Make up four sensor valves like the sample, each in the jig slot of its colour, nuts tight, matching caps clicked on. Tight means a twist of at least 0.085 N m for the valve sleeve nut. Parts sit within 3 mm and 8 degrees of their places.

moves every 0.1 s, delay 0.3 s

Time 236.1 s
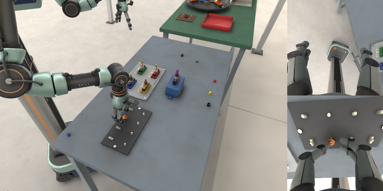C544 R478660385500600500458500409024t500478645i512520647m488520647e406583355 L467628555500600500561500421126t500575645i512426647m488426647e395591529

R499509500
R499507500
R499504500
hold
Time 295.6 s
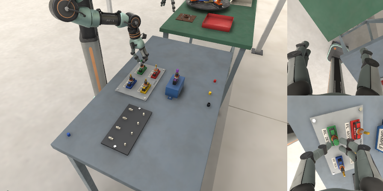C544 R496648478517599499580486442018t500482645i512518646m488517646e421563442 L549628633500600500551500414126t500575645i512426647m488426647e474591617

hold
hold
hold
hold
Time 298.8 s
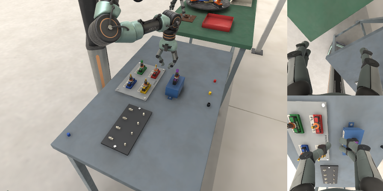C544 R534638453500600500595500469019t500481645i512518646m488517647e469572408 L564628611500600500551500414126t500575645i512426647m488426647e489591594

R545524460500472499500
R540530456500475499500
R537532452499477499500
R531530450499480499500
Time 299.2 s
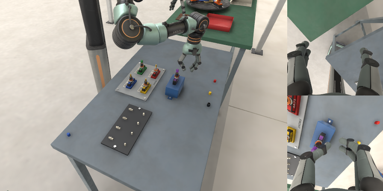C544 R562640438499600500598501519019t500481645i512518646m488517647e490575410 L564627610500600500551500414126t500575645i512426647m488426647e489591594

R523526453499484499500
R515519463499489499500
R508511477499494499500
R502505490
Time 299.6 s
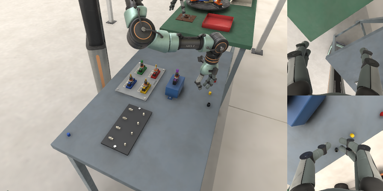C544 R578653417499600501587500549019t500481645i512518646m488517647e502577415 L564628611500600500551500414126t500575645i512426647m488426647e489591594

R499501498
hold
hold
hold
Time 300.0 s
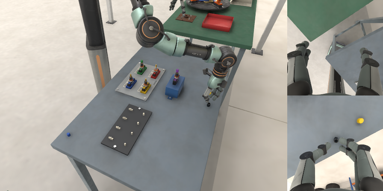C544 R581658409500600501583500556019t500481645i512518646m488517647e505577416 L564628610500600500551500414126t500575645i512426647m488426647e489591594

R499501500500495500500
R500504500500489500500
R500508500500483500500
R500511499499480500500
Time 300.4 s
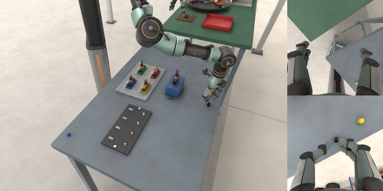C544 R581658409500600500583500556019t500481645i512518646m488517647e505577416 L564628611500600500551500414126t500575645i512426647m488426647e489591594

R500511500499484499500
R499510501500490499500t500504500i500496500m500496500
R499510500t500505500m500495500
R499509500500499500500t500505500i500496500m500495500
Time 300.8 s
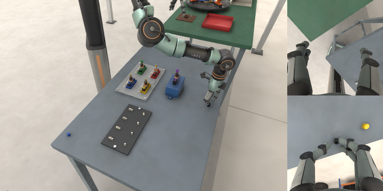C544 R582662408500600500566500575019t500481645i512518646m488517647e507579419 L564628611500600500551500414126t500575645i512426647m488426647e489591594

Rt500505500i500495500m500495500
Rt500505500m500495500
Rt500505500i500495500m500495500
Rt500499500i500499500m500494500
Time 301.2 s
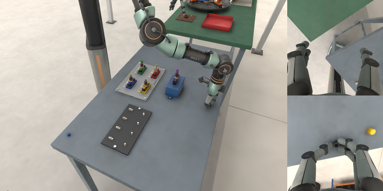C544 R582666408500600500561500579011t500485645i512514646m488513647e508579421 L564627610500600500551500414126t500575645i512426647m488426647e489591594

Rt500499500i500501500m500494500
Rt500505498i500497499m500497498
R499495501500499500500t500510496i500495498m500497497
R498487503500498500500m500498498
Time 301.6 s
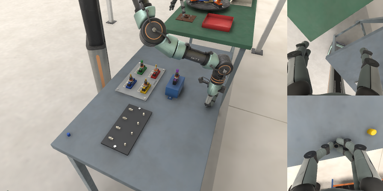C544 R582667408500600500561500579006t500487646i512511647m488509648e508579422 L564628611500600500551500414126t500575645i512426647m488426647e489591594

R495481509500491500500t500507497i500495498m500497498
R490480517500481500500i500494498m500496498
R483480527500470500500m500495498
R477479537500459500500t500506498i500493498
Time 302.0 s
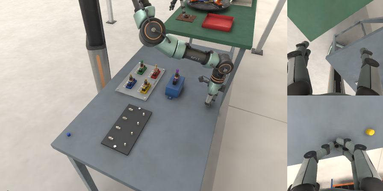C544 R582664409500600500560500580003t500490645i512511647m488509646e507579420 L564628610500600500551500414126t500575645i512426647m488426647e489591594

R472478543500453500500t500507497m500494498
R469478545500451500500t500508497i500493497
R466477545500450501500
R462477545500450501500
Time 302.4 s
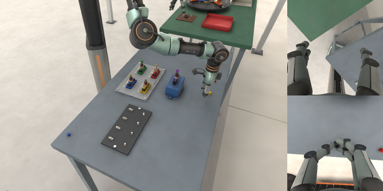C544 R575656419500600500520500598002t500490645i512510647m488508646e498578416 L564628610500600500551500414126t500575645i512426647m488426647e489591594

R459480544501452501500
R454486545500450501500
R451492543500452501500
R447496542500455501500
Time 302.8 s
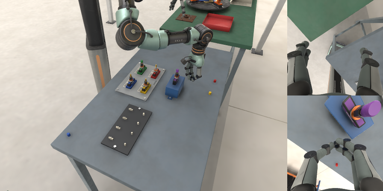C544 R561646439501600499449501586002t500490645i512510646m488508646e486578413 L564628611500600500551500414126t500575645i512426647m488426647e489591594

R445498540500459500500
R446498535500467500500
R455498526500477501500
R470499516500487501500
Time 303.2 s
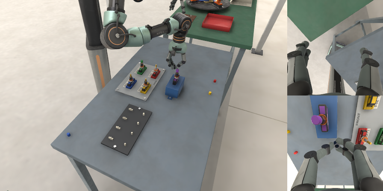C544 R540642457500600499405500530002t500490645i512510646m488508646e468584423 L564628610500600500551500414126t500575645i512426647m488426647e489591594

R483500508500493500500
hold
hold
hold
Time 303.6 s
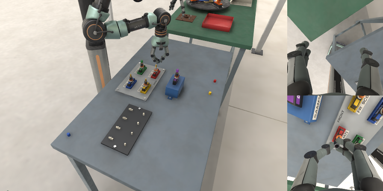C544 R521642469500600500400500494002t500490645i512510646m488508646e445585444 L564628611500600500551500414126t500575645i512426647m488426647e489591594

hold
hold
R498504501
R497509500
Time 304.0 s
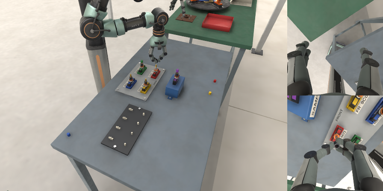C544 R519642470500600500400500492002t500490645i512510646m488508646e443585447 L564628611500600500551500414126t500575645i512426647m488426647e489591594

R498512500
R498512500
R499512500
R499512499
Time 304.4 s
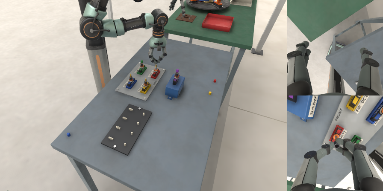C544 R519645470500600499400500492002t500490645i512510646m488508646e442585448 L564628611500600500551500414126t500575645i512426647m488426647e489591594

R500511499
R499510500
R499509500
R499507500
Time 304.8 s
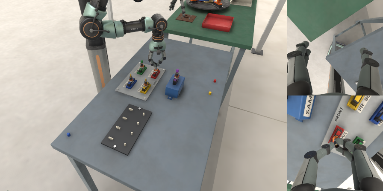C544 R519650470500600500400500492002t500490645i512510646m488508646e442585449 L564628611500600500551500414126t500575645i512426647m488426647e489591594

R499504500
hold
hold
R499500499500523500500t500510496i500492497m500494498
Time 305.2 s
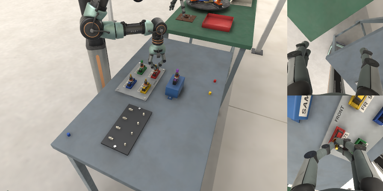C544 R519654470500600500400500492002t500490645i512510646m488508646e442585450 L564628611500600500551500414126t500575645i512426647m488426647e489591594

R499500498500547500500
R499500498500556500500i500491496m500493497
R498500498500557500500
R498500498500558500500
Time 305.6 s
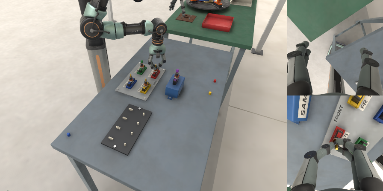C544 R519654470500600499400500505002t500490645i512510646m488508646e442585450 L564628611500600500551500414126t500575645i512426647m488426647e489591594

R498500499500556500500
R497500499500556500500
R497500499500555499500
R497500499500557499500
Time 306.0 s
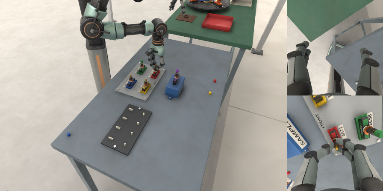C544 R519654469500600499437500578001t500490645i512510646m488508646e443585448 L564628611500600500551500414126t500575645i512426647m488426647e489591594

R497500500500556500500
R497500500500557500500
R498500501501557500500
R498500501501557500500
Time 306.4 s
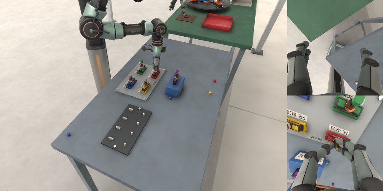C544 R518654469500600499526501596001t500490645i512510646m488508646e442585448 L564628611500600500551500414126t500575645i512426647m488426647e489591594

R498500501500556500500
R498500501500557500500
R498500502500556500500
R499500502500556500500
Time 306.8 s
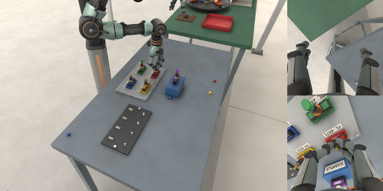C544 R517654469499600500590500543001t500490645i512510646m488508646e442584448 L564628611500600500551500414126t500575645i512426647m488426647e489591594

R499500501500557500500
R500500501500556499500
R500500501500555499500
R500500501500556500500
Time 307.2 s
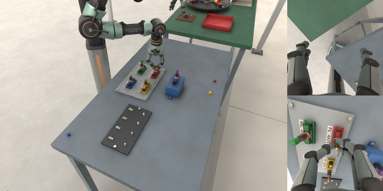C544 R517654470500600501592501461001t500490645i512510646m488508646e441584449 L564628611500600500551500414126t500575645i512426647m488426647e489591594

R501500501500556500500
R501500500500556500500
R501500500500556500500
R501500500500557499500
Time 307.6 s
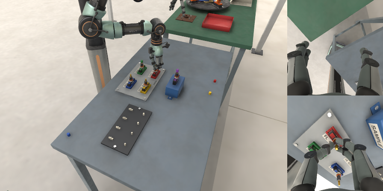C544 R518654470500600500532500405001t500490645i512510646m488508646e441585450 L564628611500600500551500414126t500575645i512426647m488426647e489591594

R500500499500556499500
R500500499501556500500
R500500499500553500500t500508497i500494498m500495499
R500500498500532500500t500503499i500498499m500498499
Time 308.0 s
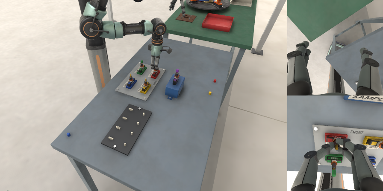C544 R518654470501600500460500408001t500490645i512510646m488508646e442585451 L564628611500600500551500414126t500575645i512426647m488426647e489591594

R499500499500507500500t500499500i500501500m500501500
R498500499500477500500t500498500i500502500m500502500
R497500500500455500500t500497500i500503500m500504500
R498500500500445500500t500496500i500504500m500505500
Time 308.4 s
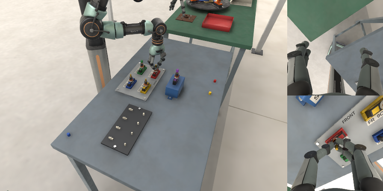C544 R519654470500600500410500456002t500490646i512510646m488508647e442585450 L564628611500600500551500414126t500575645i512426647m488426647e489591594

R498499500500444500500t500495499i500506500m500507500
R499499500500445500500i500504500m500506500
R499499500500443500500t500498499i500501500m500503500
R498499500500443500500
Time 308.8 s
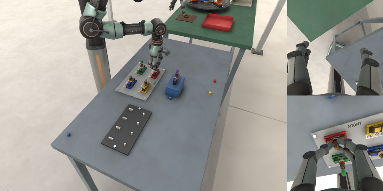C544 R518654470500600500456500410011t500485646i512514646m488512646e442585450 L564628611500600500551500414126t500575645i512426647m488426647e489591594

R498499500500444500500t500501500
R498500499500443500500
R498500499500443500500
R498499499500445500500
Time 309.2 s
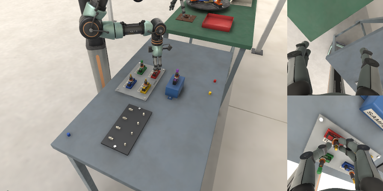C544 R518654470500600500538500407017t500482645i512516646m488516646e441585450 L564628611500600500551500414126t500575645i512426647m488426647e489591594

R499499499500445500500
R499499499500443500500
R499500499500444500500
R500500498500444500500
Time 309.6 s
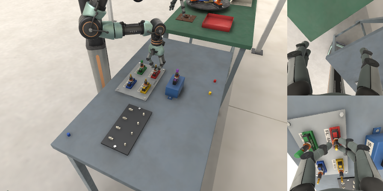C544 R517654470500600500595500468016t500483645i512516646m488516646e441584449 L564628611500600500551500414126t500575645i512426647m488426647e489591594

R500499498500444500500
R500499499500445500500
R500499500500444500500
R500499500500443500500
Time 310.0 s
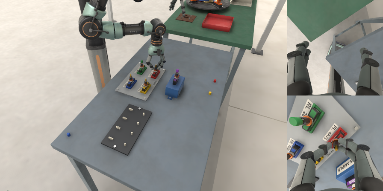C544 R517654469500600500587500550016t500483645i512516646m488516646e442584448 L564628611500600500551500414126t500575645i512426647m488426647e489591594

R500499500499444500500
R500500500499445500500
R500500500500444500500
R500499500500443500500
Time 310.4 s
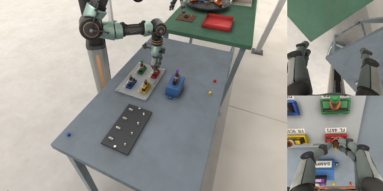C544 R518654469500600500530500595016t500483645i512516646m488516646e442585448 L564628611500600500551500414126t500575645i512426647m488426647e489591594

R500499500500444500500
R500499500500444500500
R500500500499445500500t500503500i500497500m500497500
R500500501499443500500t500504500i500496500m500496500
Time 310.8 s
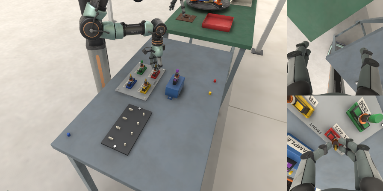C544 R518654469500600500449500586016t500483645i512516646m488516646e442585448 L564628611500600500551500414126t500575645i512426647m488426647e489591594

R499499501500448500500m500496500
R499499501500468500500t500504500i500496500m500496500
Rt500499500i500496500m500496500
Rt500499500i500501500m500499500
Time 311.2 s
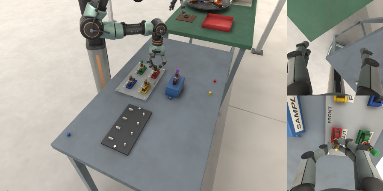C544 R519654469500600499400500509010t500486645i512513646m488514646e442585449 L564628611500600500551500414126t500575645i512426647m488426647e489591594

Rt500504498i500498499m500498499
Rt500510496i500496498m500496498
R499500500500504500500t500508497
R499500499500523500500t500505498
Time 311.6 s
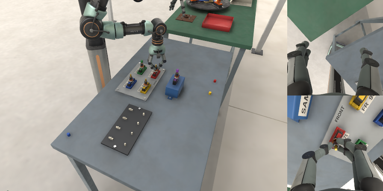C544 R519654470501600499400500490009t500485645i512512646m488512647e442585450 L564628611500600500551500414126t500575645i512426647m488426647e489591594

R499500499501544500500t500505498m500495498
R499500499501555500500
R499499499500556500500t500507498i500495498m500494498
R498499499500556500500t500508497i500494498m500493497
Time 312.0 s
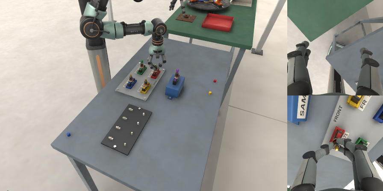C544 R519654469500600499401500515006t500488644i512511646m488512646e442585449 L564628611500600500551500414126t500575645i512426647m488426647e489591594

R498500499500557500500i500493497
R498500499500557500500t500509496m500492497
R498499499500556500500
R498499500500556500500
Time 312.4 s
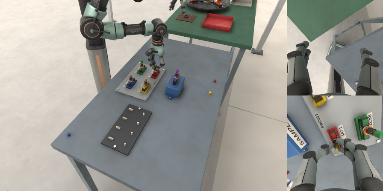C544 R518654469500600500445500584005t500489645i512511646m488511646e442585448 L564628611500600500551500414126t500575645i512426647m488426647e489591594

R498500500500556500500
R498500500500556500500
R498499500500557500500
R499499501500556500500
